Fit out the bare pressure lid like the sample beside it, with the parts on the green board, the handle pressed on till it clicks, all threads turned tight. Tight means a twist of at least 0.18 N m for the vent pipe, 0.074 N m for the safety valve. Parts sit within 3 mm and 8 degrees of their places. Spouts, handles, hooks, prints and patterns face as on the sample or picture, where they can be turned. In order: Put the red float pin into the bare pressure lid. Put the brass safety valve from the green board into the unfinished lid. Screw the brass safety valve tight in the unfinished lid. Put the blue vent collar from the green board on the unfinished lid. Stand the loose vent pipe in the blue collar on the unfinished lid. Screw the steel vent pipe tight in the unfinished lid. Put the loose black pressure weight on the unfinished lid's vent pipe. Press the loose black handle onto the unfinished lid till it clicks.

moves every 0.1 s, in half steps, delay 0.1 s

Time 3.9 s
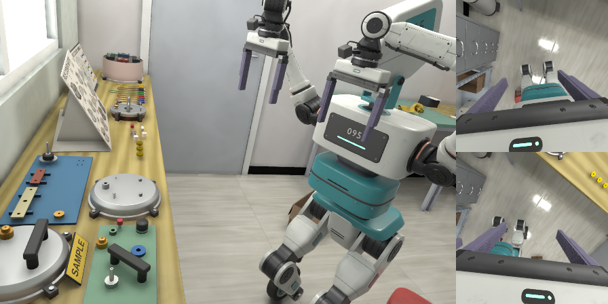C524 R532562497500600500437500578128e548520567 L589567456500600500437500577128e652515420

hold
B503500501
B511500503
B523500506
B535500509
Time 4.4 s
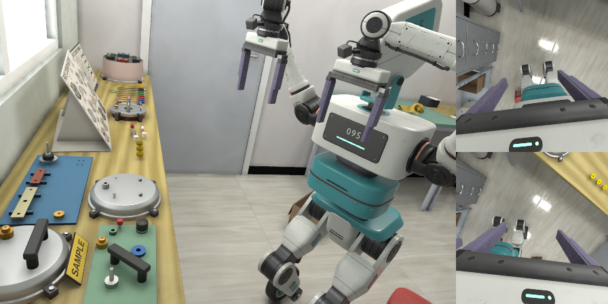C524 R531562495500600500436500577128e546520565 L587566454500600500436500577128e651515419

B545501511
B553501513
B559501515
B563501517
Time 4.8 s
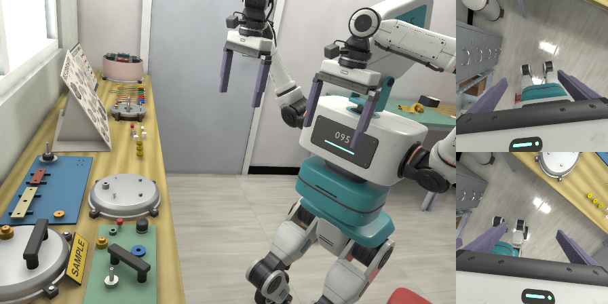C524 R515562478500600500434500575128e531520550 L573566439500600500434500575128e640515407

B565501518
B565501517
B563501516
B559501515
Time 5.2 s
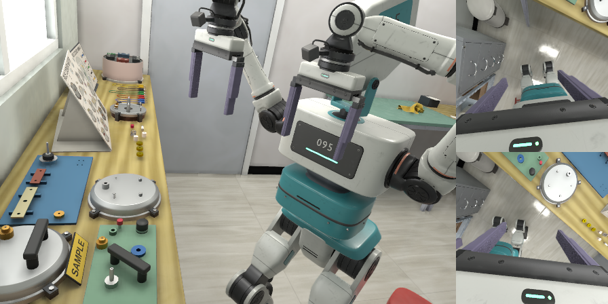C524 R496563453500600500430500571128e507520526 L555567417500600500430500571128e624515389

B553501514
B545500512
B536500510
B525500507
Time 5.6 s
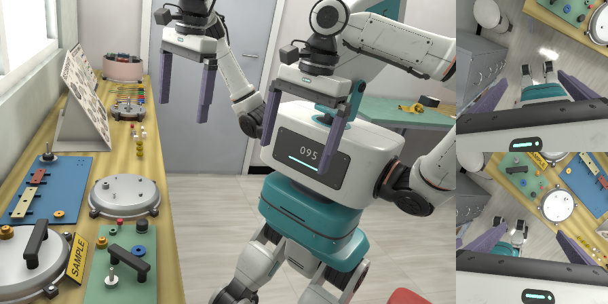C524 R481563432500600500427500568128e489520505 L542567399500600500427500568128e611515373

B514500504
hold
hold
hold
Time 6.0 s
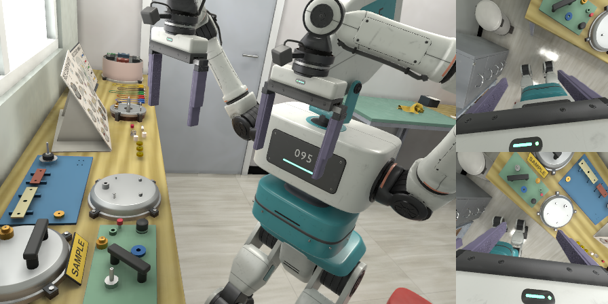C524 R478563428500600500426500568128e483520498 L539567395500600500426500568128e608515368

hold
hold
R492518497500506500460e487510499
R484536493500514500460e471524497
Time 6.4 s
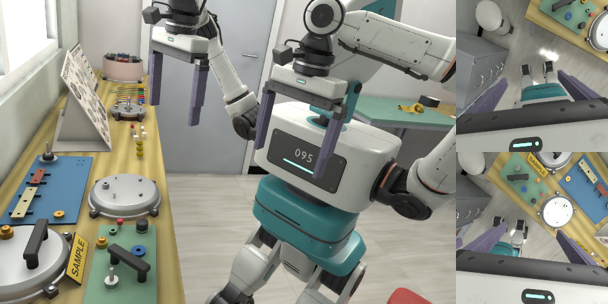C524 R478563428500600500427500568128e484520498 L540567395500600500426500568128e608515368

R475558486500522500460e459536495
R467574483500528500460e462536496
R464586480500532500460e471528497
R462592481500534500460e469534493
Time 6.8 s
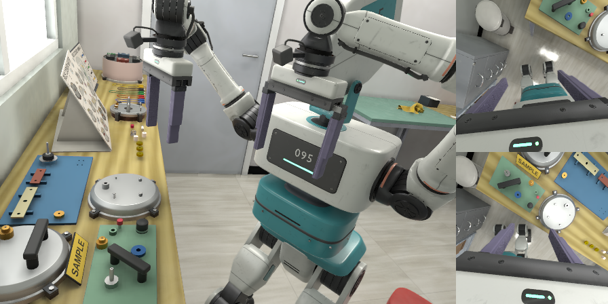C524 R472577425500600500440500580088e476527497 L540567395500600500426500568128e608515368

R462594481500536500460e464540491
R461594479500536500460e470536488
R461592479498534501474e471538486
R462592481498534501500e471542486
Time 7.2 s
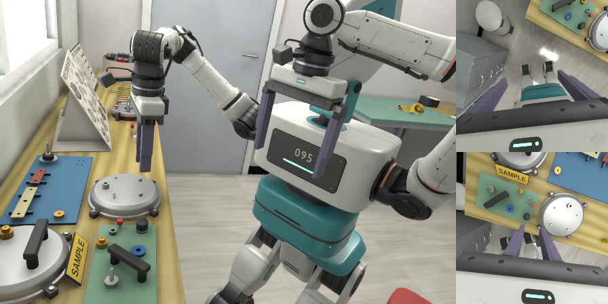C524 R464597420500600501464499593030e469534495 L540567395500600500426500568128e608515368

R465586482498534501500e470546484
R467580483500530500500e472546483
R473568485500524500500
R480556488498520501500
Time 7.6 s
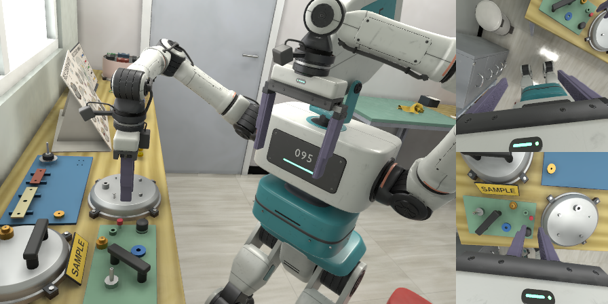C524 R456616416501600501487499599030e463544491 L540566395500600500426500568128e608515368

R489540494498514501500
R495526498500508500500
R497512499
hold
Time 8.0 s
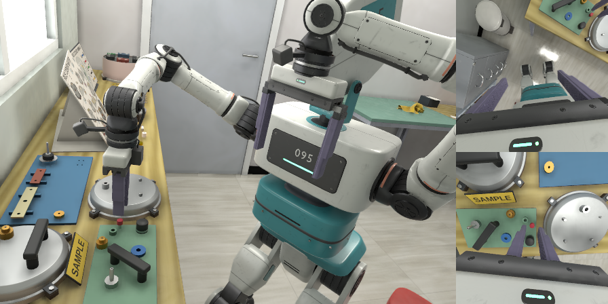C524 R454623415501600500496500600030e461547489 L540567395500600500426500568128e608515368

hold
hold
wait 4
R501484502
R501474502
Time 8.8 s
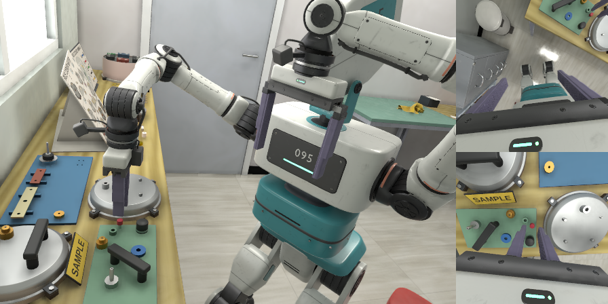C524 R454623415500600500496500600030e461547489 L540567395500600500426500568128e608515368

R500486500
R497506499500496500500
R497512499500484500500
R499508498500472500500
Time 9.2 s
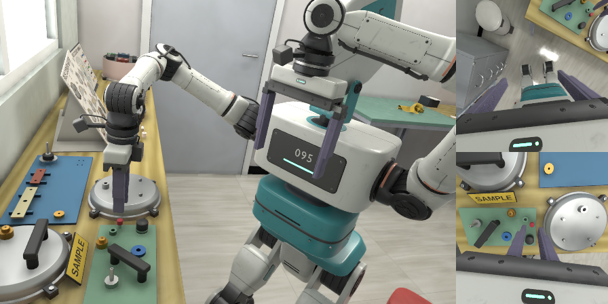C524 R454621415500600500493500600030e461547490 L540567395500600500426500568128e608515368

R500504500500466500500
R500504500500464500500
R500504500500464500500e501500502
R500504500500464500500
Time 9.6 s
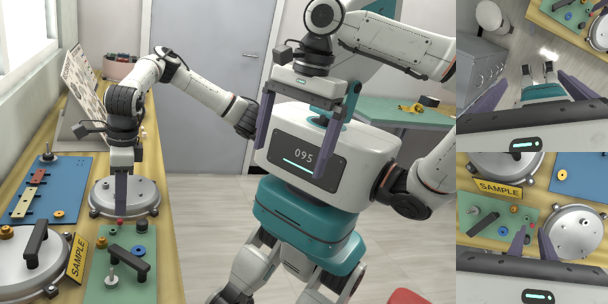C524 R454622415500600500468500595030e460549489 L540567395500600500426500568128e608515368

R500504500500466500500
R500504500500466500500
R500504500500464500500
R500504500500464500500
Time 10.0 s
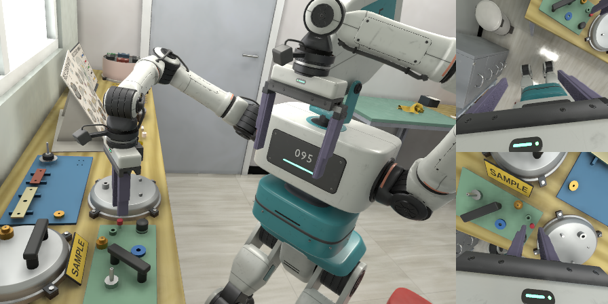C524 R454623415500600500444500583030e460550489 L540566395500600500426500568128e608515368

R500504500500466500500
R500504500500468500500
R500506500500472500500
R500508500500480500500e500500500
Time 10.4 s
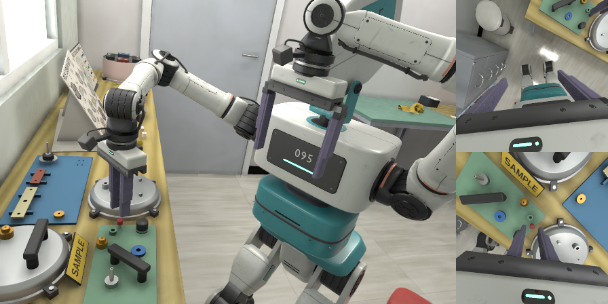C524 R454624415500600500425500566030e459551490 L540567395500600500426500568128e608515368

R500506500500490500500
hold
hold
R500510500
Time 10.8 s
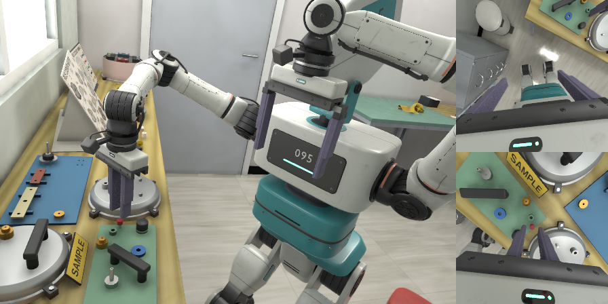C524 R454625415500600500421500561030e459551489 L540567395500600500426500568128e608515368

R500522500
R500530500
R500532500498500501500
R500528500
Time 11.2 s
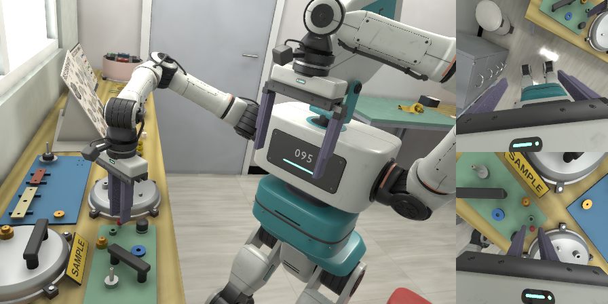C524 R454630415500600500421500561030e459553489 L540567395500600500426500568128e608515368

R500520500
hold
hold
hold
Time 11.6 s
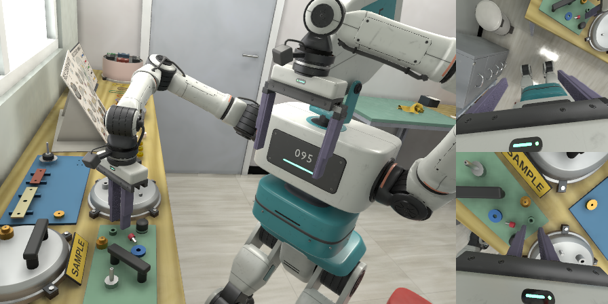C524 R454633415500600500421500561030e458555489 L540567395500600500426500568128e608515368

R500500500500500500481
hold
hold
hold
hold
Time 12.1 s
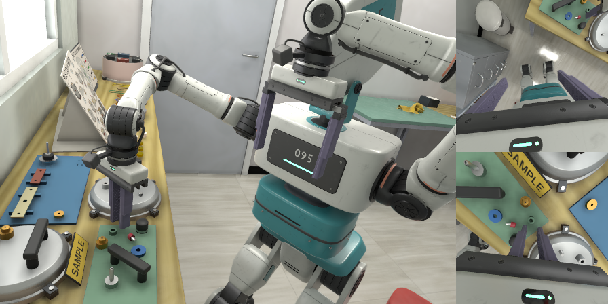C524 R454633415500600500421500561015e458555489 L540567395500600500426500568128e608515368

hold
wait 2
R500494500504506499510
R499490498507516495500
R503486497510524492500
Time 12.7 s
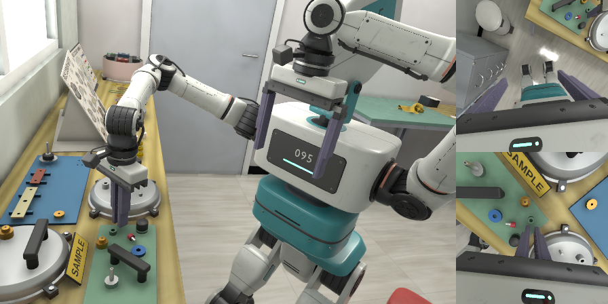C524 R454633415500600501422500562011e458555489 L540567395500600500426500568128e608515368

R503484497511528489500
R505482496511530489500e507486474
R507484495510532487500e506490476
R507484495508532488500
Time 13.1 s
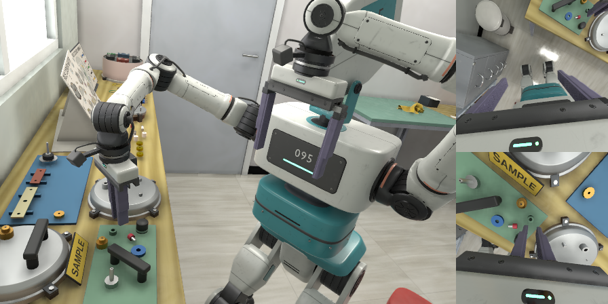C524 R454630414509599507436500577021e459553483 L540566395500600500426500568128e608515368

R507488495508530488500
R508490493507530486500
R510492492507532484500
R510492494507532484500
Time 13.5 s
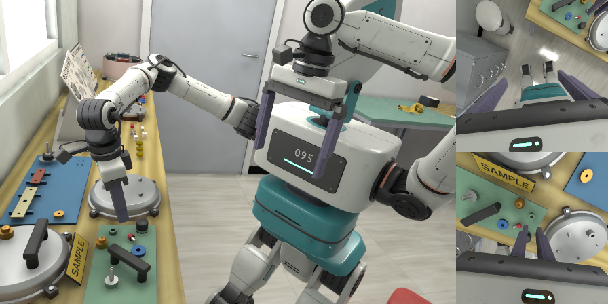C524 R456627413520597510456500590021e459553479 L540567395500600500426500568128e608515368

R510492492505530485500
R510496492503530486500
R510498492503532486500
R509498490502532484500
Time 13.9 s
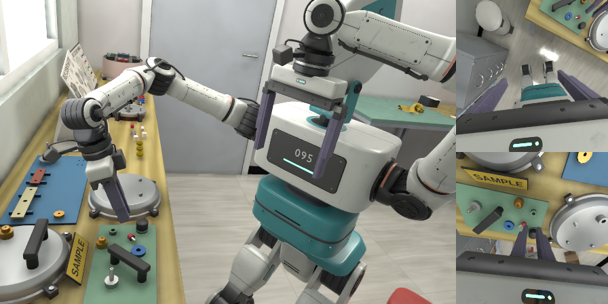C524 R458625411533594507478500597021e459555478 L540567395500600500426500568128e608515368

R509498490502530484500
R510500492500530485500e496506512
R510500492499532486500e495506519
R508500493498532484500e494510524
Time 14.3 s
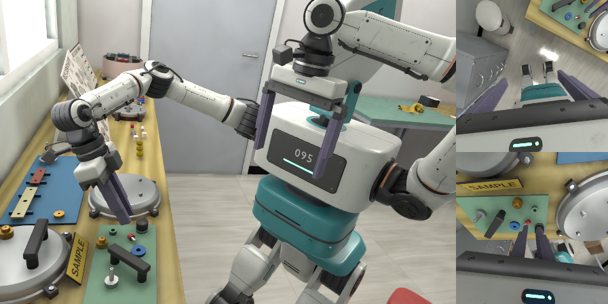C524 R460625409545589500501500600021e458557479 L540567395500600500426500568128e608515368

R510504492498532484500
R510504492496532484500
R508504493496530484500
R506504493496530484500
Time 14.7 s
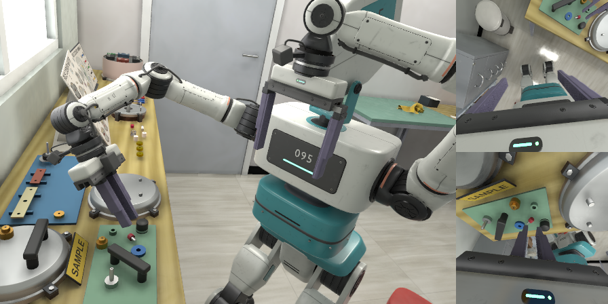C524 R462626407553583486526500597021e456560485 L540567395500600500426500568128e608515368

R506506493494532485500
R505508496492532486500
R505508496492530486500
R502508495490530487500
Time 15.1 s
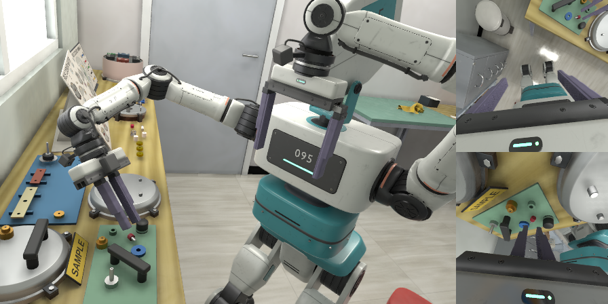C524 R464627406557576469548500588021e456564494 L540566395500600500426500568128e608515368

R503506497491530488500
R501506497492526490500e505508541
R499506498495518493500
R500504500497510497500
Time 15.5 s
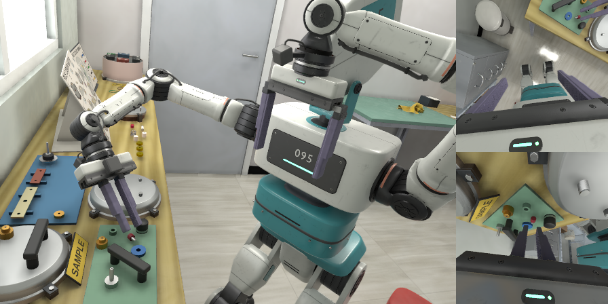C524 R464628405555569453565500576021e456567505 L540566395500600500426500568128e608515368

hold
hold
hold
R497510499500494500500
